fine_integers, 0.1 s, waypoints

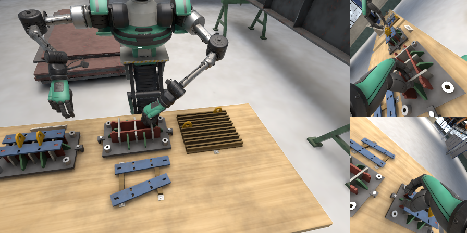R 472 -347 195, 0 0 -100, 100 1 0, 17, tips 15 31 125, 24 63 125, 6 63 125, -10 41 66, -21 39 59. L 476 -14 90, 2 -3 -100, 2 100 -3, 9, tips 14 -36 125, 24 -60 125, 7 -60 126, -10 -41 61, -22 -39 56. Base. Camera 1187 -68 794, -71 17 -68, 19 98 4
47178,-34708,19549,22067,22289,-3,1743,1532,3064,12460,2413,6313,12537,632,6300,12526,-958,4056,6564,-2150,3918,5922,47591,-1407,9016,301,31229,-480,932,1384,-3601,12542,2413,-6046,12535,664,-6019,12591,-971,-4073,6149,-2170,-3948,5551,0,0,0

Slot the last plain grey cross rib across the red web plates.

47142,-34692,19529,22048,22354,119,1805,1538,3045,12463,2414,6386,12540,635,6307,12531,-960,4058,6545,-2116,3897,5865,47603,-1411,9917,254,31222,-540,2020,1475,-2850,12408,2412,-6304,12531,663,-6318,12587,-971,-4073,6350,-2170,-3949,5752,0,-82,-2
